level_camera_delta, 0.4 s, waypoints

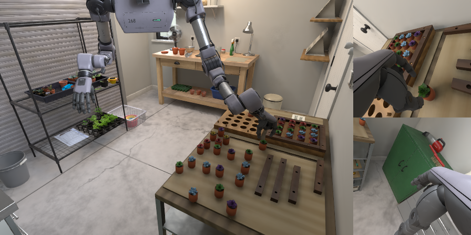R -434 408 919, -1 100 0, 6 0 -100, 96, tips 15 -12 123, 26 105 124, 5 106 125, -16 106 122, -40 102 103. L 408 534 823, 0 100 0, -95 0 -31, 29, tips 15 -16 124, 23 -76 125, 5 -44 74, -11 -40 66, -27 -38 59. Base. Camera 622, -1 46 89, 100 2 0

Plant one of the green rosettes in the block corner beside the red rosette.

R500500500 L499526500500500500497t500497500i500503500m500500499r500500500l500499500 B500500500
